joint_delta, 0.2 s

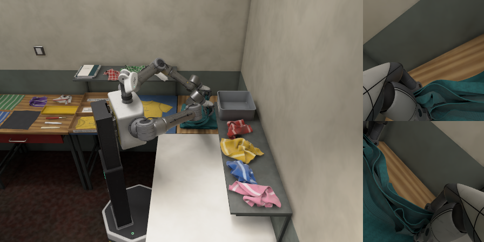R joints 88 2 -95 60 52 -68 98, 738 186 148, 4 -1 -100, 99 -11 4, 1, tips 16 38 136, 27 54 136, 9 57 138, -12 49 130. L joints 87 57 -119 75 74 -16 52, 822 377 149, 4 -1 -100, -99 14 -5, 2, tips 16 -39 135, 26 -55 136, 6 -59 136, -11 -54 131. Torso joints 755. Base. Camera -206 -1440 1485, 32 73 -61, 92 -40 0

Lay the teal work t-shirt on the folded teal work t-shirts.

R486484483454502530489499t505538483i493482491m496486492r500500500 L482463497448533514475498t503473490i495516493m500508496r500501500 B500500500
